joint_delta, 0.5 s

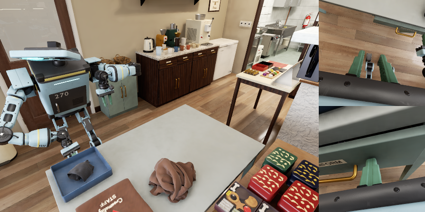R joints 72 39 -99 110 -14 -67 102, 482 -139 722, 80 11 -59, 8 -99 -6, 0. L joints 118 47 -82 133 89 -96 85, 390 173 1010, 17 0 -99, -1 -100 0, 33. Torso joints 426. Base. Camera 1454 -271 1649, -64 57 -51, 66 75 0

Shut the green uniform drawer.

R507493509473502525496500 L500500500499500500499500 B500500500
